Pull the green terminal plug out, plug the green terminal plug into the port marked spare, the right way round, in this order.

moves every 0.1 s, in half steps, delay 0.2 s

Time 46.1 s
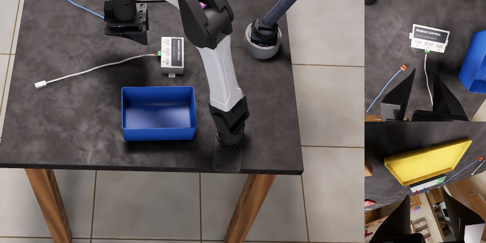C560 R503803597437571469517474405075 L492808488503600500499500400045

hold
hold
hold
hold
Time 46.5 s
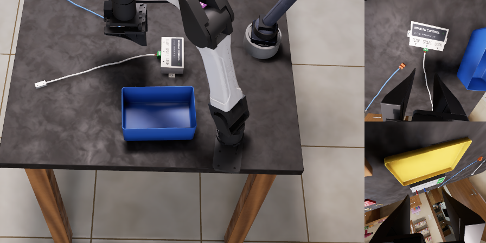C560 R503803597437571469517474405075 L492808488501600499499499400045

hold
hold
hold
hold
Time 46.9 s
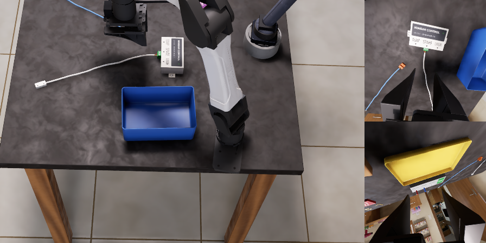C560 R503803597437571469517474405075 L492808488501600499499499400045

hold
hold
hold
hold
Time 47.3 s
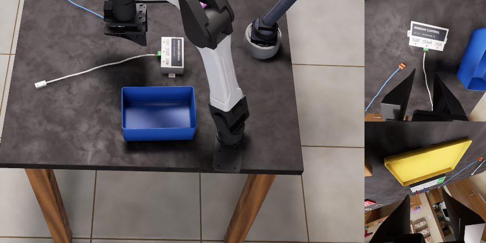C560 R503803597437571469517474405075 L492808488501600499499499400045

done
